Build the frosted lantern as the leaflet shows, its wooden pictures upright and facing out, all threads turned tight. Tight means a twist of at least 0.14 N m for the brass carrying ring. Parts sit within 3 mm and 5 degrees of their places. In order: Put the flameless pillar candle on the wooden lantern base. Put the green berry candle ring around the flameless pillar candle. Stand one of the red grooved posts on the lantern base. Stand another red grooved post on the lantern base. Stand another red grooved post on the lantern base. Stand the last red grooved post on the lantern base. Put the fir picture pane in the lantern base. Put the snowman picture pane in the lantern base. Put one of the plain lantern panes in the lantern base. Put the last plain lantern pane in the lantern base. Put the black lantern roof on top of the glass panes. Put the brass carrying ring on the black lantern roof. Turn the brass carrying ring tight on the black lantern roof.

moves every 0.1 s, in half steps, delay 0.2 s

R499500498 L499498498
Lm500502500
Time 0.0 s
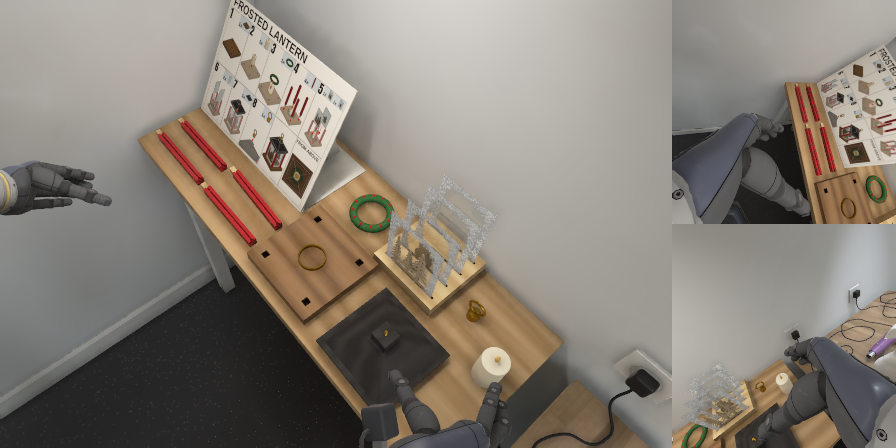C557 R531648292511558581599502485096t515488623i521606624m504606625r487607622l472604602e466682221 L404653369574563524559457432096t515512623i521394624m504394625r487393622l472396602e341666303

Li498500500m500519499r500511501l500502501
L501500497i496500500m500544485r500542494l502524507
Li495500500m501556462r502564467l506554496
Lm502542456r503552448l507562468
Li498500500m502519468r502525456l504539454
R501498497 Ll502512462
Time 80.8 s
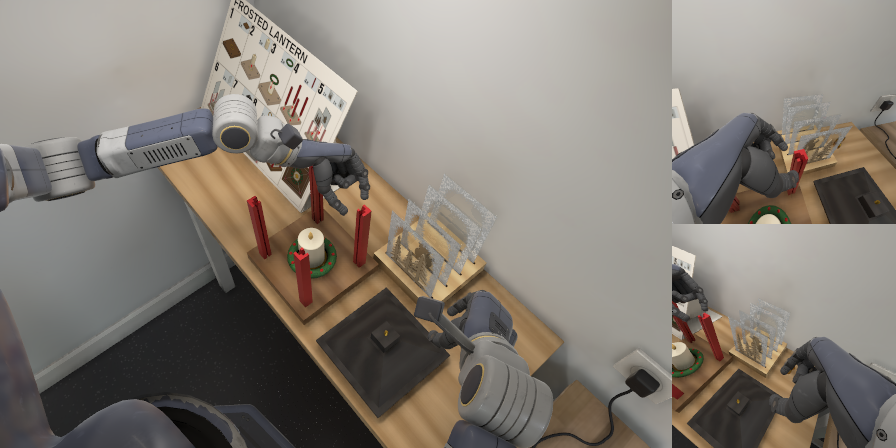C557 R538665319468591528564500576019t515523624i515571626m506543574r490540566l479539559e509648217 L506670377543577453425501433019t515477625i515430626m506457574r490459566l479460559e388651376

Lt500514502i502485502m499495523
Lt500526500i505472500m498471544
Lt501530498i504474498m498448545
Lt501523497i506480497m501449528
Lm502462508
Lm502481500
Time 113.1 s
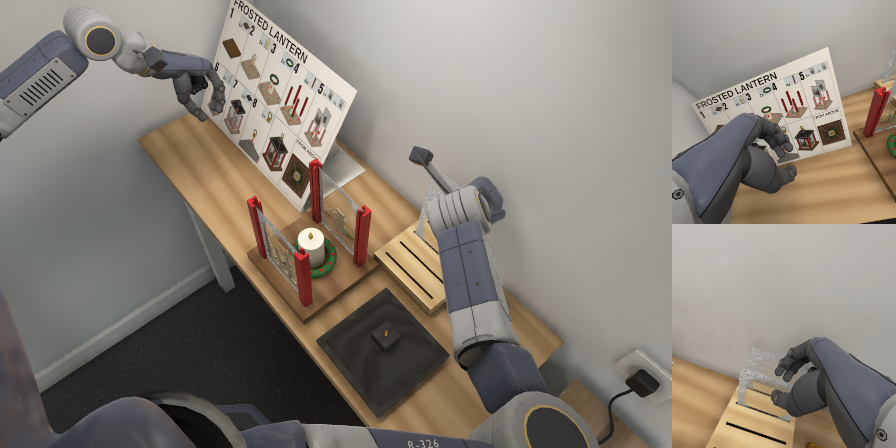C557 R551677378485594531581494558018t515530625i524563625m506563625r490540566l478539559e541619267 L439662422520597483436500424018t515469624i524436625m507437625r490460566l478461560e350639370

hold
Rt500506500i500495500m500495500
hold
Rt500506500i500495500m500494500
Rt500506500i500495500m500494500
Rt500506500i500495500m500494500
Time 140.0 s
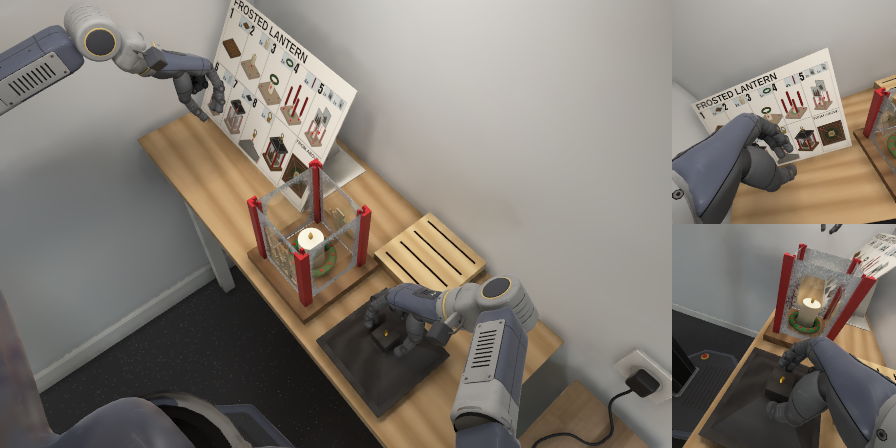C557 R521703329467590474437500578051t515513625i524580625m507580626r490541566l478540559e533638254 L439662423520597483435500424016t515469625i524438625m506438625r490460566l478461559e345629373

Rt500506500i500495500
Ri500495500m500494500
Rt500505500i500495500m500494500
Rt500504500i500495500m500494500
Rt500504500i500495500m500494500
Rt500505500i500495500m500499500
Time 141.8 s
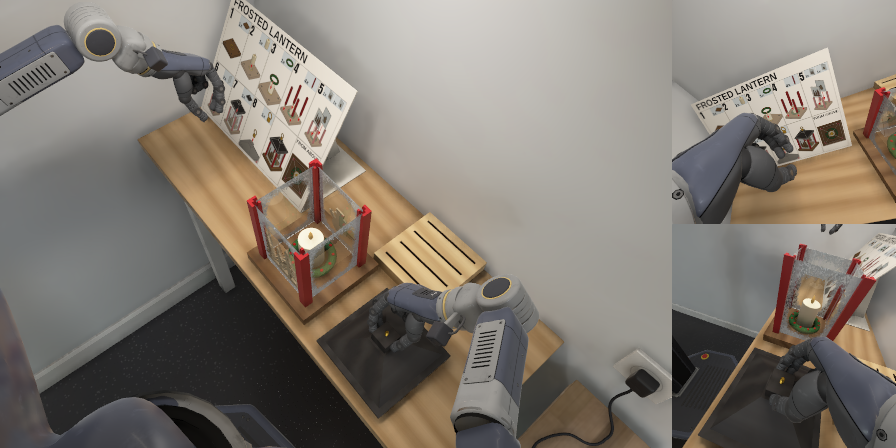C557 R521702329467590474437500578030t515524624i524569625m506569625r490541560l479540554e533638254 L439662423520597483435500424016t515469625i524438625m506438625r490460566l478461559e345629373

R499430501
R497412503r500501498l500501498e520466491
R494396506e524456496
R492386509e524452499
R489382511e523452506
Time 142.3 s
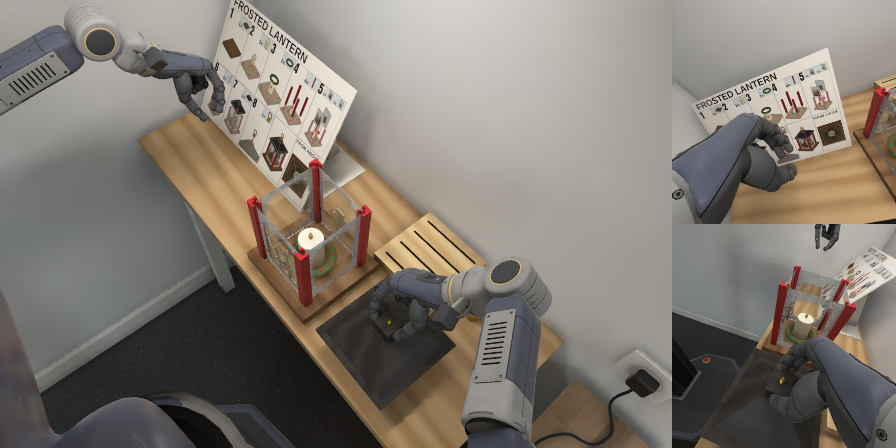C557 R521685330467591474437500578030t515524624i524569625m506569625r490542557l478542551e537630251 L439662422520597483435500424016t515469625i524438625m506438625r490460566l478461559e345629373

R484380516e521450515
R480382523e520448525
R476386530e518446535
R466396540e514448548
R458408551500498500500e509452559
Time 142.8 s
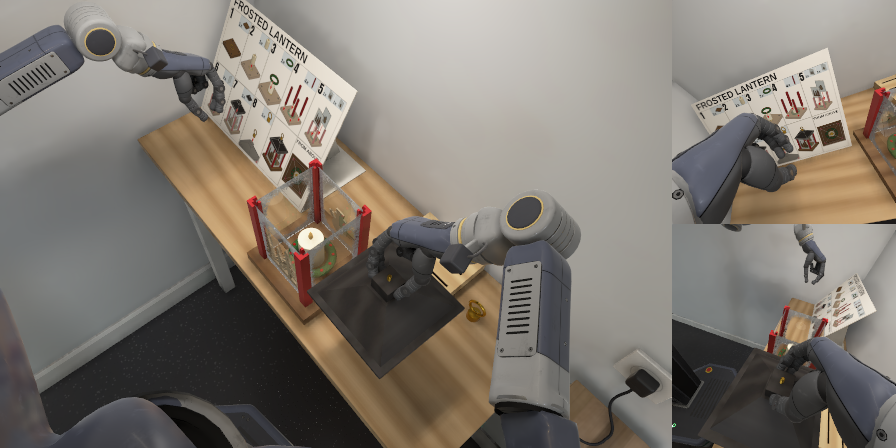C557 R517654335467591474437500578030t515524624i524569625m506569625r490542556l478542551e543616255 L439662422520597483435500424016t515469625i524438625m506438625r490460566l478461559e345629373

R448432567e502458575
R441458577
R435490585
R434516586e475498588
R435534582e469504585
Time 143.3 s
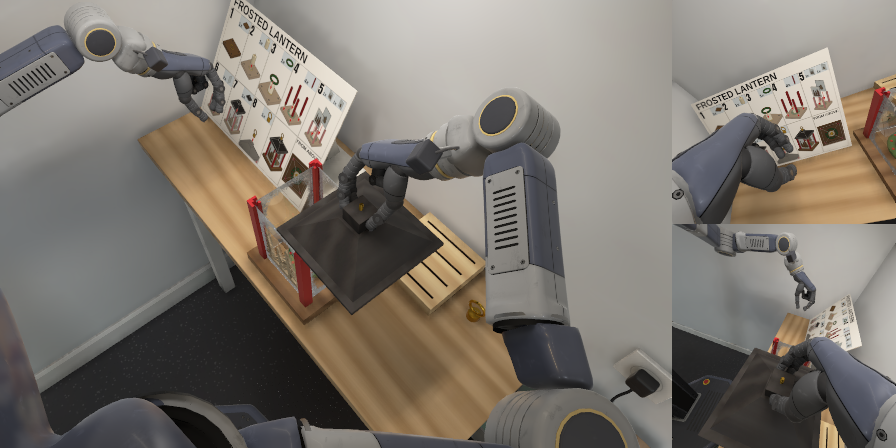C557 R504635352467591473436500577029t515524624i524569625m506569625r490542556l478542551e542608275 L439662423520597483435500424016t515469625i524438625m506438625r490460566l478461559e345629373

R441544574e466512574 L499498496
R455544557e468518561
R470538538501500499500e475514543
R484526518t503535487i497482494m500483494r499501500e485510524
R494514503e493506510
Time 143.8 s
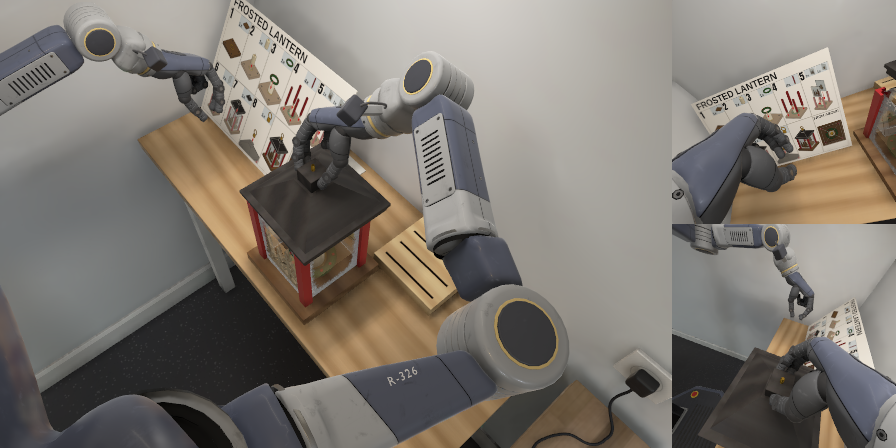C557 R488646374467590473436500577030t515524624i524569625m506569625r490542556l478542551e534610293 L439662423520597483435500424016t515469625i524438625m506438625r490460566l478461559e344629372

R500504497e497502506
Re499500504
hold
hold
hold
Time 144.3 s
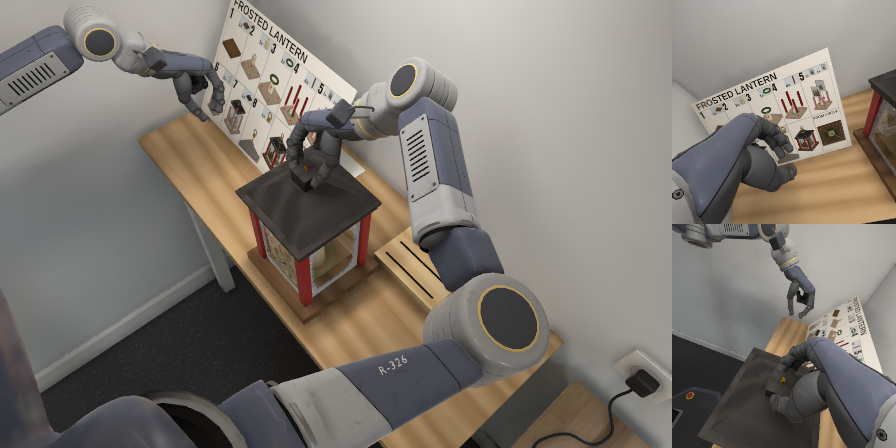C557 R487649374468591473436500577030t514524624i523569625m506569625r490543556l478542551e534611294 L439662422520597483435500424016t515469625i524438625m506438625r490460566l478461559e345629372

hold
R501496496
R503496494
hold
hold
hold
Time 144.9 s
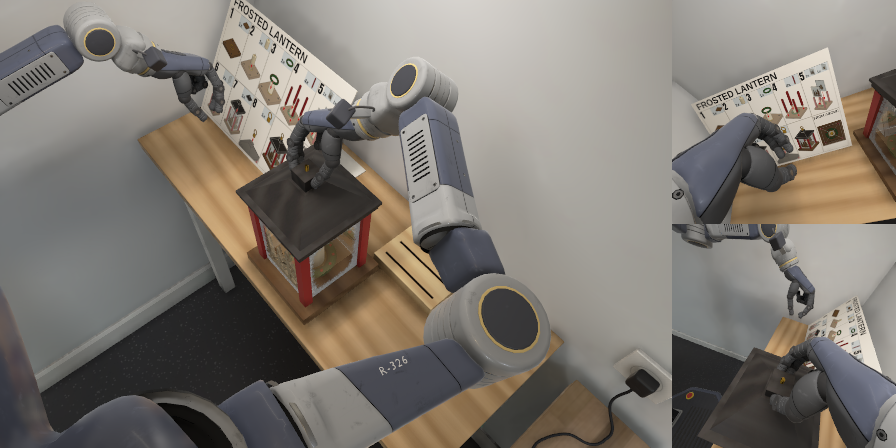C557 R488648374468591473436500577030t514524624i523569625m506569625r490543556l478542551e534611293 L439662423520597483435500424016t515469625i524438625m506438625r490460566l478461559e344629372

R499500496
R497502497503500500500
R500506497
R500508497
R500508497
R499508496
R499508496
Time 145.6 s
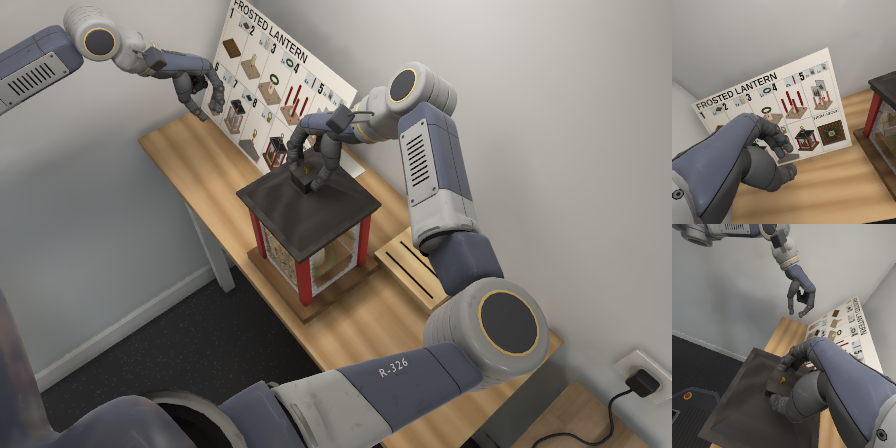C557 R487650374468591474436499577030t514524624i523569625m506569626r490543556l478542551e534612293 L439662423520597483435500424016t515469625i524438625m506438625r490460566l478461559e344629372

R500508497
R500508497
R500508497
R501506496
R501502496
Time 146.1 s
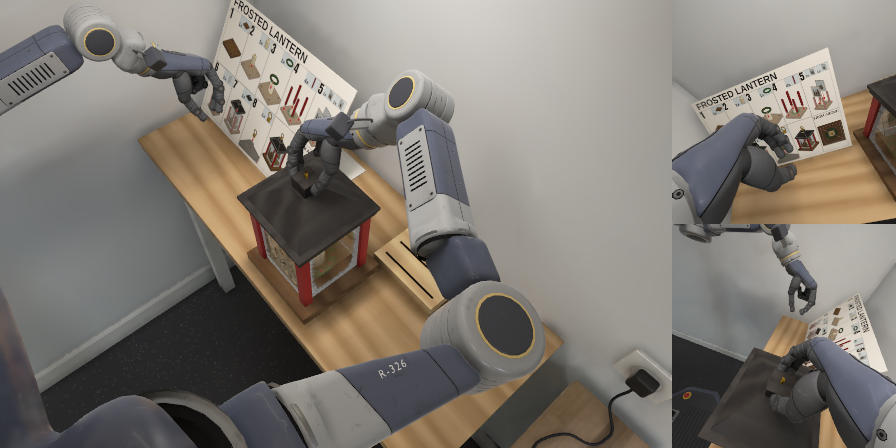C557 R487653374468591474436499577029t514524624i523569625m506569625r490543556l478542551e533614293 L439662423520597483435500424016t515469625i524438625m506438625r490460566l478461559e344629372

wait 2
Rt503525493i499487497m500487496
Rt501507499i500496499m500496499
R500498497t500499500i500501500m500501500
R499496496t500498500i499502500m500502500
R499494496t500497500i499504500m500504500
R500488497t500496500i500504500m500504500
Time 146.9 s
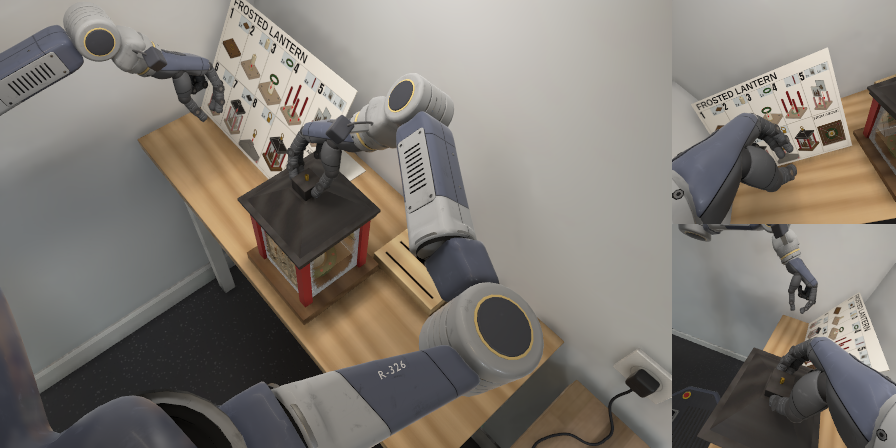C557 R487654374468591474436499577033t515522625i523570625m506570626r490543556l478542551e533614293 L439662423520597483435500424016t515469625i524438625m506438625r490460566l478461559e345629372

R500474497t500494500i501506500m500506500r500498503l500499501
R503464497t500496500i501504500r500498506l501498505e504478501
R514464500501504499500t501498500r500499505l500498504
R533474504500506497500t501500500r500500503l501498506
R558496507501512496500m500500499r500500502
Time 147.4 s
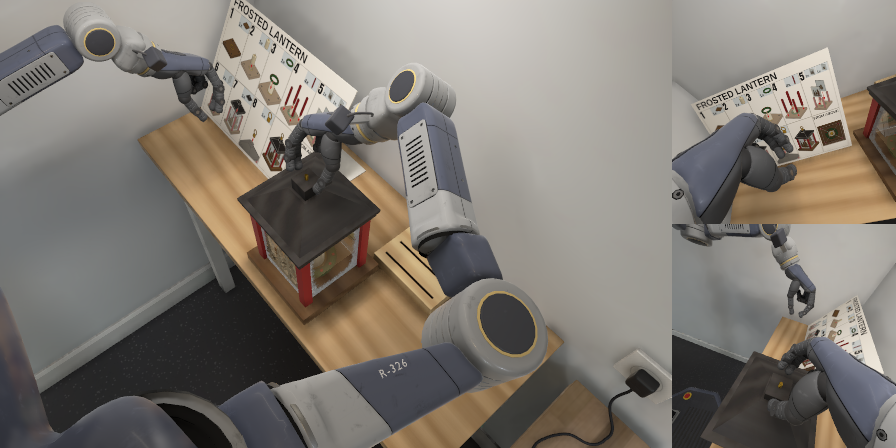C557 R488648375468591474437499577045t514516624i524577625m506577626r490541560l478540554e534610293 L439662423520597483435500424016t515469625i524438625m506438625r490460566l478461559e345629373

R578516507501518493500t500501500r500500502l501499504
R592538501501524490500r500500502e513504473
R598552490501530487500r500500502e518508459
R596560477501534487500r500500502e521516445
R593564469503536486500
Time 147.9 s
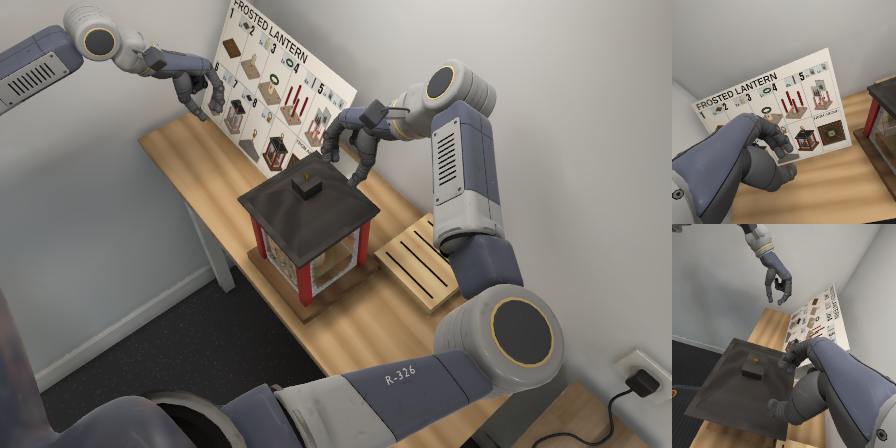C557 R510654376471594481453503588045t515517624i524577625m506577625r490541564l479539559e538610287 L439662423520597483435500424016t515469625i524438625m506438625r490460566l478461559e345629372

R589566462501536484500r500499501
R586568456501538484500
R582568452503540483500e511518429
R579570449503540483500e507516434
R576570446501538484500e501520439
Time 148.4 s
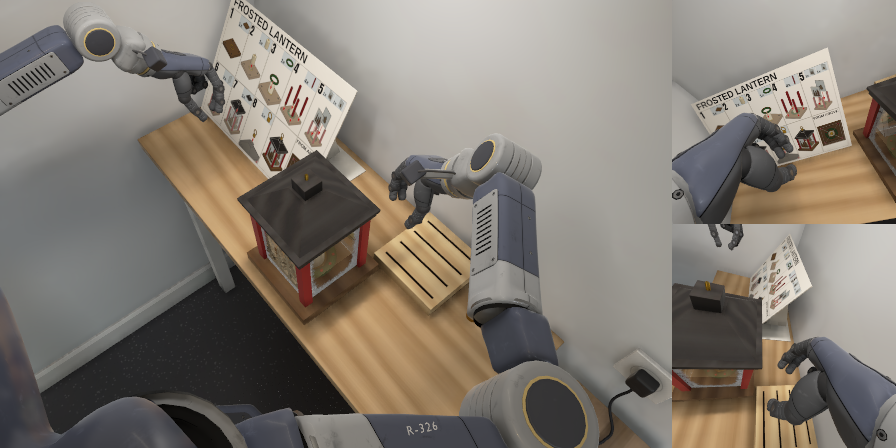C557 R532671368478597491484506599045t515517624i524577625m506577625r490540566l479539559e542617268 L439662422520597483435500424016t515469625i524438625m506438625r490460566l478461559e344629372

R575572445501538484500e497522443
R575572445503540483500e496520451
R573570446503540483500
R563564450501536484500
R555554459500530486500
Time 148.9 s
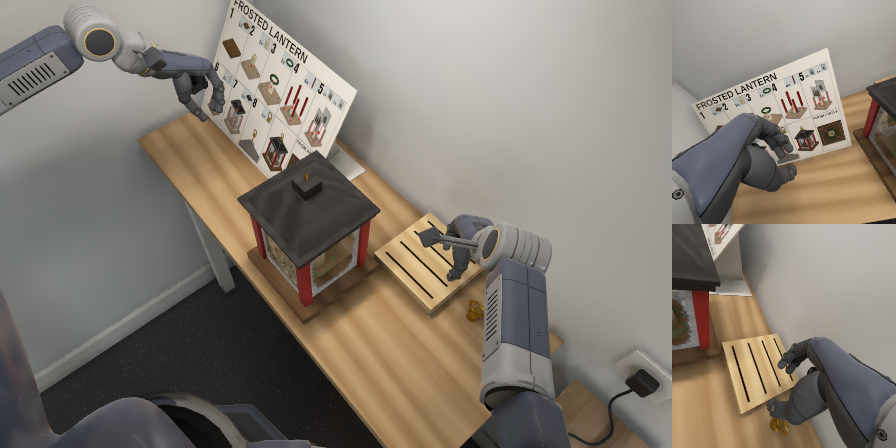C557 R554690354491600499522503598045t515517624i524577625m506577625r490540566l479539559e541623252 L439662422520597483435500424016t515469625i524438625m506438625r490460566l478461559e345629372

R538538470501522490500
R524522482500514494500
R511510489
hold
hold
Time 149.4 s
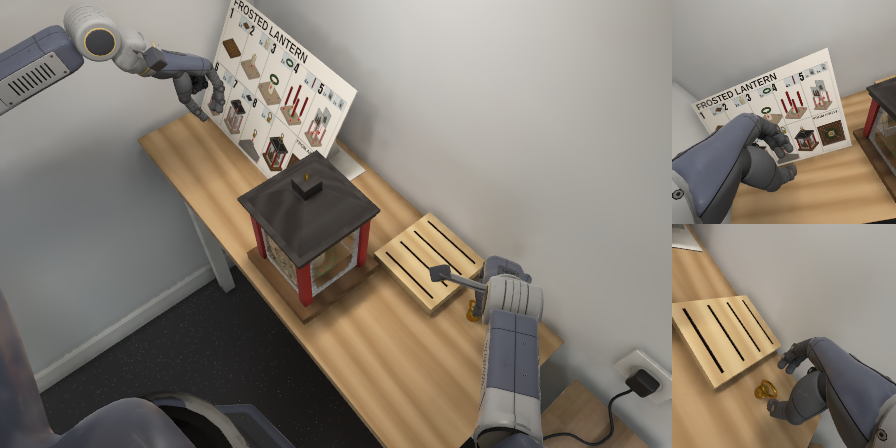C557 R566702346499600500542500591045t515517624i524577625m506577625r490540566l479539559e539627249 L439662422520597483435500424016t515469625i524438625m506438625r490460566l478461559e345629373

hold
hold
hold
R499498501
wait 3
R499506499
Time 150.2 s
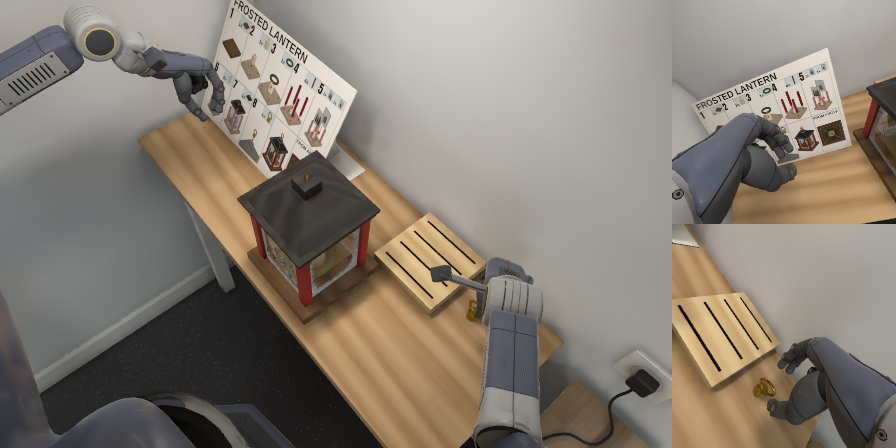C557 R566702346500600500542500591045t515517624i524577625m506577625r490540566l479539559e539627249 L439662422520597483435500424016t515469625i524438625m506438625r490460566l478461559e345629373

R499516499e499504507
R497530500e496510513
R500540500e493516516
R500544500e490520516
R499544499e490522516
R497542497e490520516
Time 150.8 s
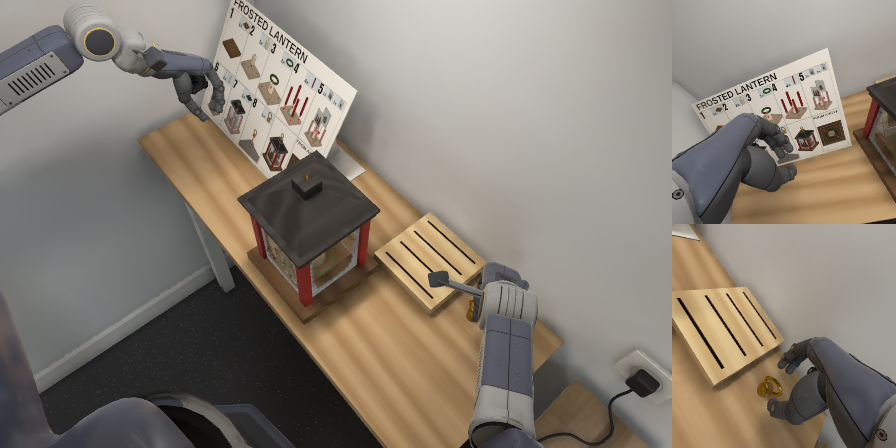C557 R566709346499600500542500591045t515517624i524577625m506577625r490540566l479539559e538630252 L439662422520597483435500424016t515469625i524438625m506438625r490460566l478461559e345629372

R499536499e490518516
R500524497e493512513
R499514499e496508507
R499506499e499504504
Re500500503
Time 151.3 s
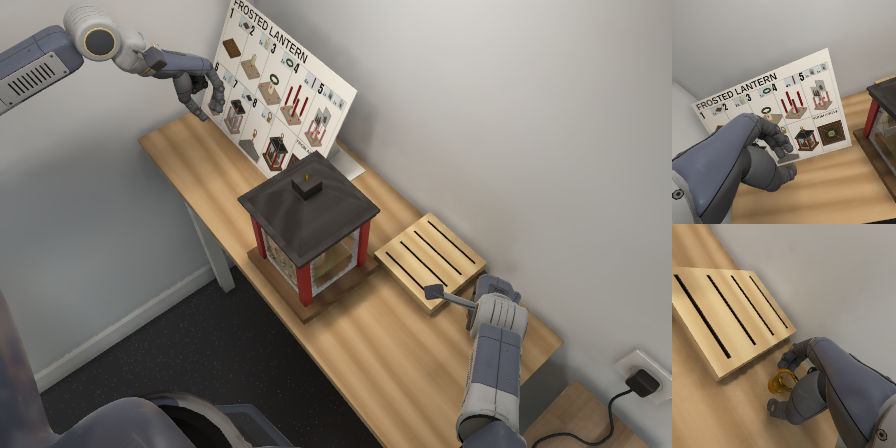C557 R566719346499600500542500591045t515517624i524577625m506577625r490540566l479539559e535634254 L439662422520597483435500424016t515469625i524438625m506438625r490460566l478461559e345629372

hold
hold
Rt500504500i500496500m500496500
Rt500505500i500495500
Rt500505500i500495500m500496500
Rt500504500i500495500m500496500
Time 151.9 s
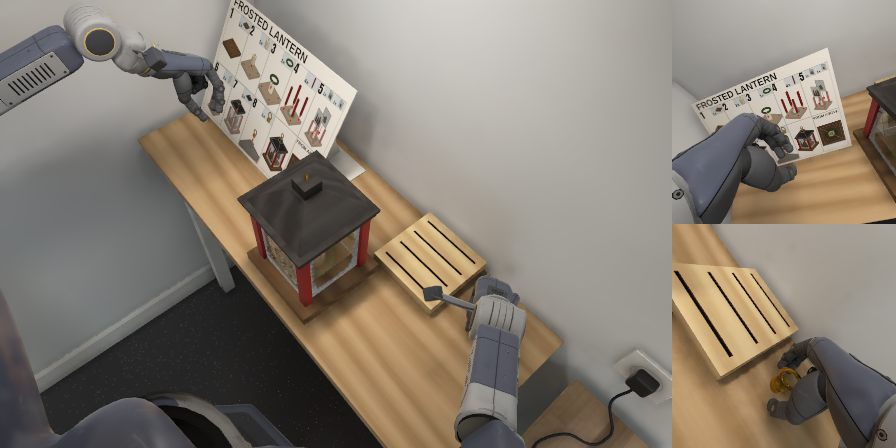C557 R566719346500600500542500591039t515520625i524574625m506574625r490540566l479539559e536634255 L439662422520597483435500424016t515469625i524438625m506438625r490460566l478461559e345629373

Rt500504500i500495500m500496500
Rt500504500i500495500m500496500
Rt500504500i500495500m500496500
Rt500505500i500495500m500496500
Rt500505500i500495500m500496500
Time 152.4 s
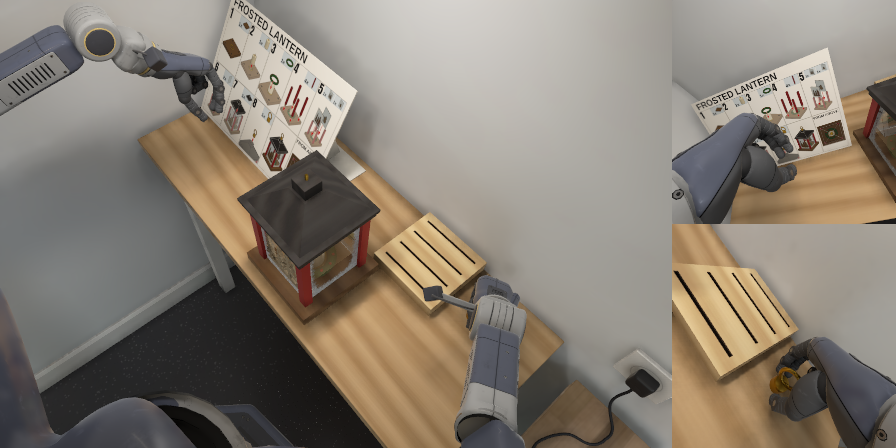C557 R566719346500600500542500591028t515525625i524567625m506569625r490540566l479539559e536634255 L439662422520597483435500424016t515469625i524438625m506438625r490460566l478461559e345629373

Rt500505500i500495500m500496501
Rt499500500i500499500m500496501
Rm500495500
Rt500507498i499496499m500498499
Rt502517495i499492497m500496497r500501498l500501498
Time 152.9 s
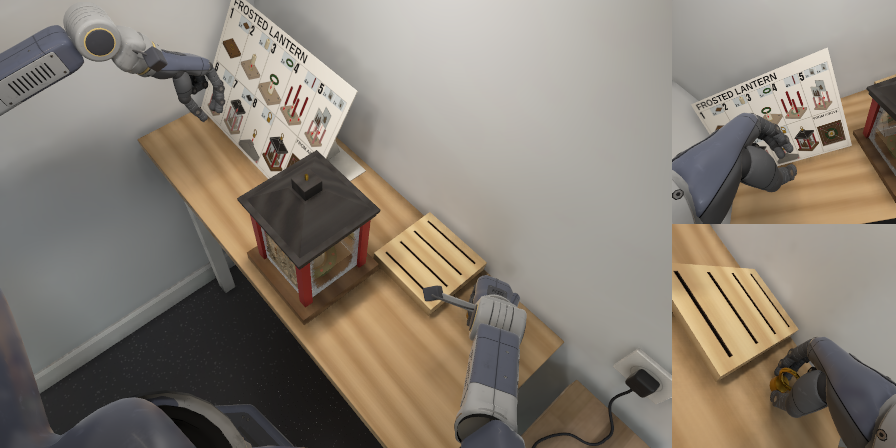C557 R566719346500600500542500591020t515528625i524563626m506564626r490540566l479539559e536634255 L439662422520597483435500424016t515469625i524438625m506438625r490460566l478461559e345629373

Ri499493498r500500497l501500497
Rt502517495i499492497m500494497
Ri498491497m499493497r500500497l501501497
Rt501516495m499492497r500500497l501501497
Rt502517495
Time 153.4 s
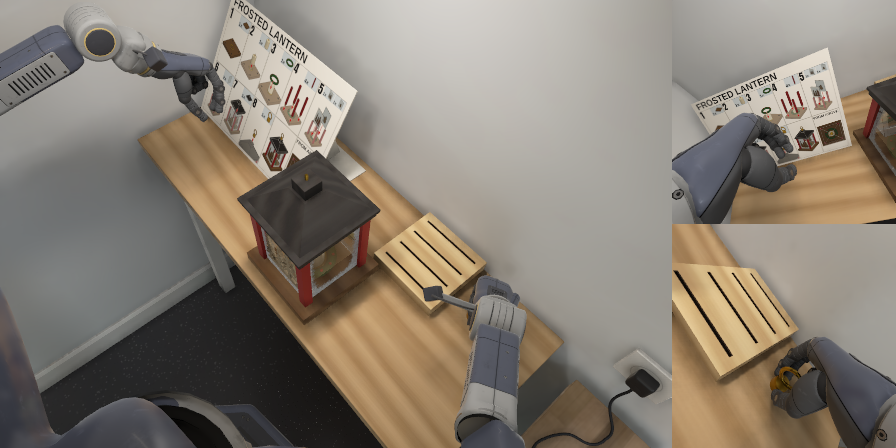C557 R566719346500600500542500591017t515530624i524562625m506564625r490540562l479539556e536634255 L439662422520597483435500424016t515469625i524438625m506438625r490460566l478461559e345629373

Ri499490497r500501497l500500498 L500498497t500504500i500497500m500496500
R499492499t502518495l500500498 L507498490497500497500t500512500i500488500m500488500
R499482499r500501497l500500498 L517496480493502493500t500520500i500480500m500480500
R496464499l500501498 L534492463489506486500t500525499i500475500m500476500
R487446501500496500500 L552490448483508477500t500527499i500474500m500473500e517522497
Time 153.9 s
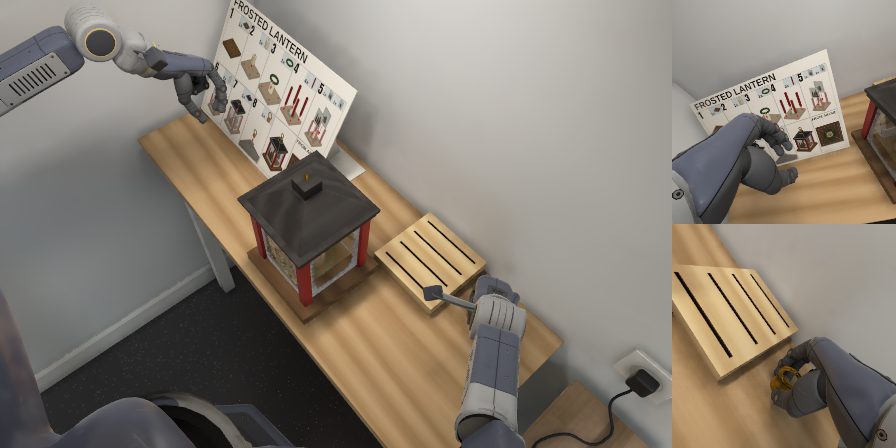C557 R566718346500600500542500591016t515531624i525562625m506563625r490541558l479540553e536634254 L441662421522596481435500424037t515479625i524427626m506427625r490460566l478461559e345630373

R473426507500490500500t502518494i497489496m500492497r500501499 L566490433477510472500t500523499i500476499m500475500e521530496
R459412513500484500500t502520493i497488496m500491496l500501499 L573490426474510469500t500517499m500483500e530540493
R443404517500478500500t502522492i497487495m500490496r500501499 L576488423476510468500e534548489
R431402521500474500500r499501499 L576488423476512468500e538548487
R422404524500472500500 L575490425473512468500e541548484
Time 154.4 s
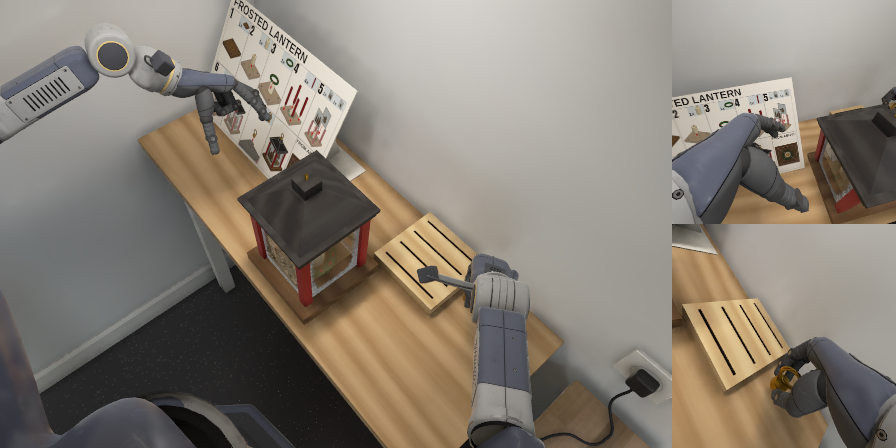C557 R555695350500600500529500596016t515531624i524562625m506563625r490542556l478542551e540624250 L462658400544579458428503431096t515511623i524395624m506394625r490460566l478461559e351640370

R419406527501470501500 L572494430474510469500e544548481
R415408529501468501500 L559500440480508475500e540542480
R414410530499468501500 L544508453486506480500e531534480
R412414529499466501500 L525516472491504489500e521524482
R410416529500466500500 L511520486494502494500e514518486
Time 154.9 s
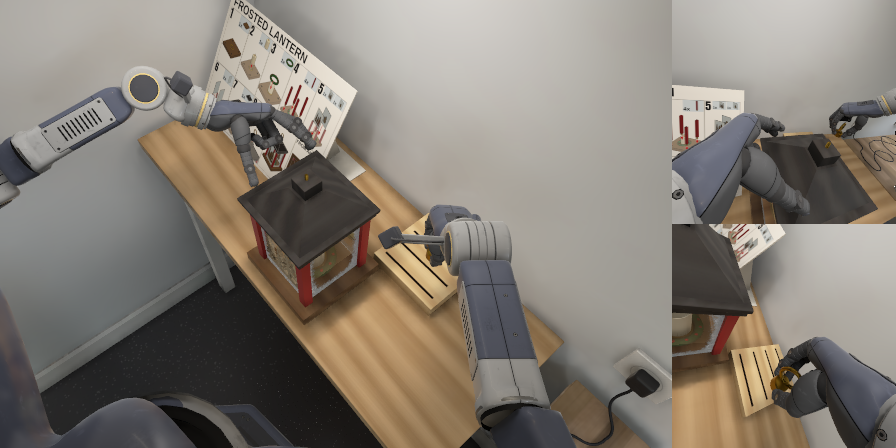C557 R533670358500600500501500600016t515531624i524562625m506563625r489543556l478542551e544612254 L479658384556557440424508436096t515512623i524394624m506394625r490460566l478461559e361651365

R408418530500466500500 L503520494e507510490
R405422533500464500500 L499518499
R404426534501462501500e495472565 L497514500
R403432533501462501500e490468569 L497510500
R404444531500464500500 L499506499
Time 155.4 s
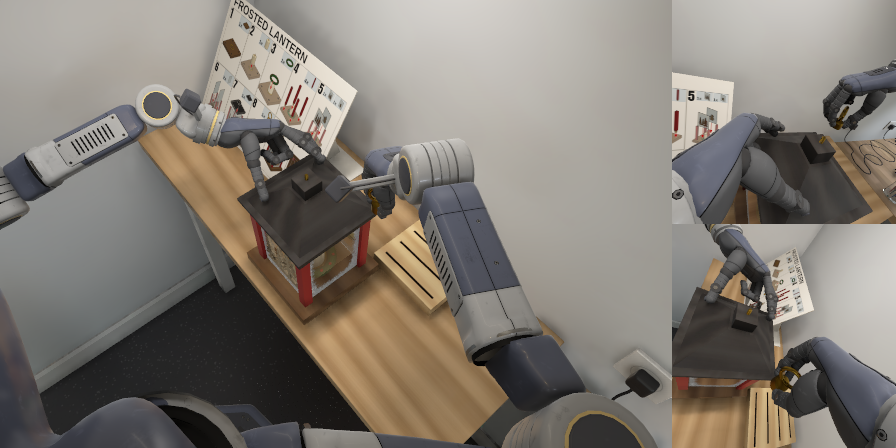C557 R510651366500600500470500596016t515531624i524562625m506563625r489543556l478542551e545602268 L480662383557555439423508436096t516512623i524394624m506394625r490460566l478461559e363654362

R407458531500466500500 L499504499
R424480526500472500500
R445498516499480501500 Lt497499500
R470506507501488501500t504521492 Lt496499500
R490508501 Lt495499500
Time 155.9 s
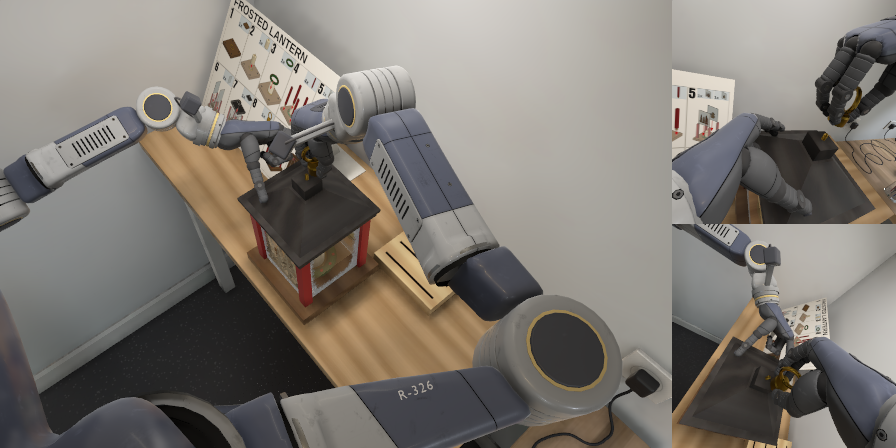C557 R488642374500600500445501583016t515531624i524562625m506563625r489543556l478542551e540599285 L479663383557555439423508436096t518513623i524394624m507393625r490460566l478461559e363655362

R500506497
R500502497 Lt494498500
hold
hold
Lt495497500
Lt494497500m499501500
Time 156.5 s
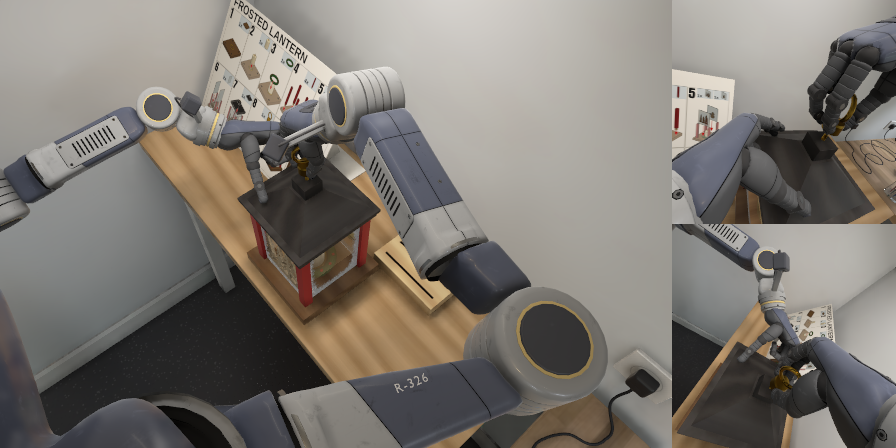C557 R487644374500600501443500582016t516531624i524562625m506563625r489543556l478542551e540601285 L480663383557555439424508436096t516513622i524394624m507393625r490460566l478461559e363655362

Lt494495501i500502501m499504500
Lt494494501m499505500
hold
Lt494493501m500505500
Lt494493501
Lt494493501m500505501
Rt502521493i497486495m500491497 Lm499505501
Lm499506501
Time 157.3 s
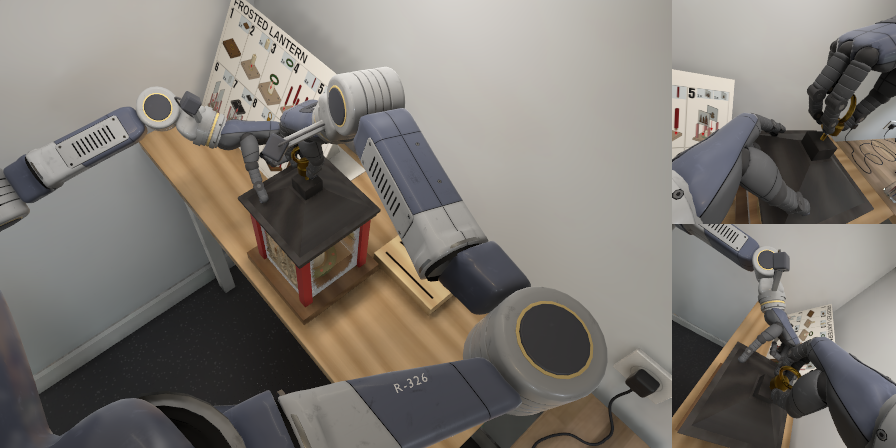C557 R487644374500600501443500582016t516531624i524562625m506563625r489543556l478542551e540601285 L480663383557555439423508436096t516512623i524397625m507395624r490460566l478461559e363655362

R501502499500500503500
R501508499e501506496
R501510499500500503500e501506496 Lm499507501
R500510497500500503500e501506496 Lt494494500
R499510499 Lm499507501
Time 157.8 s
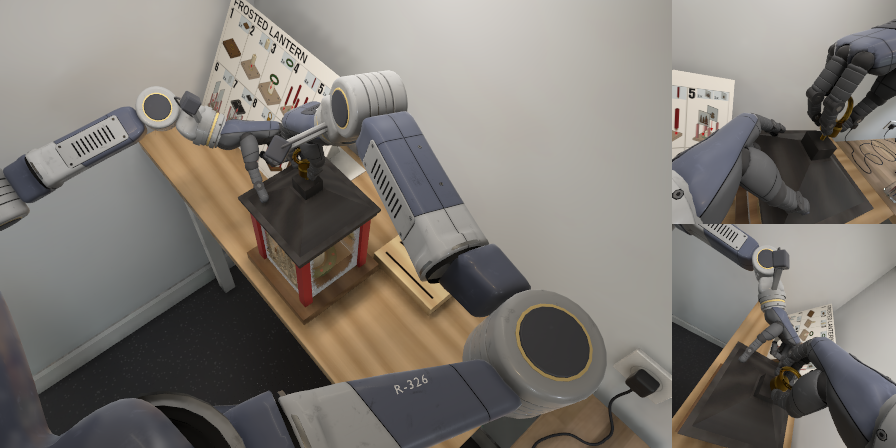C557 R487645374498600501443499582016t515531624i524562625m506563625r489543556l478542551e540602285 L480663383557555439423508436096t515511623i524397625m507395625r490460566l478461559e363654362

R499510499501500501500
R499510499 Lt492494500m499508501
R500510497 Lm499508502
Lt494495501m499509502
R500504497 Lt496494501
